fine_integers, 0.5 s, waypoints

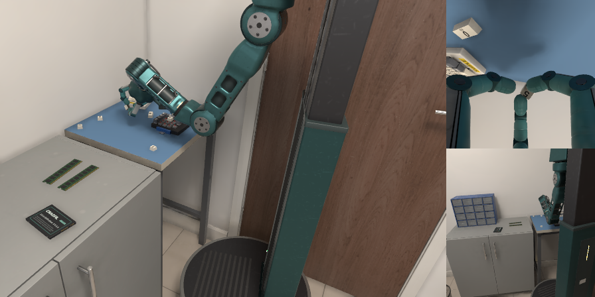R 538 -183 62, 55 -26 -79, 58 80 14, 18, tips 0 -16 135, 16 9 136, -15 9 136. Base. Camera 43 939 632, 10 -85 -52, -98 -17 9
53767,-18308,6154,8199,23439,-903,1802,0,-1641,13479,1554,897,13627,-1523,879,13647,0,0,0

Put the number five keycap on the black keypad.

43093,-19825,5617,5033,29038,-5531,321,0,-1625,13468,1208,700,13391,-1144,691,13399,17,0,-6
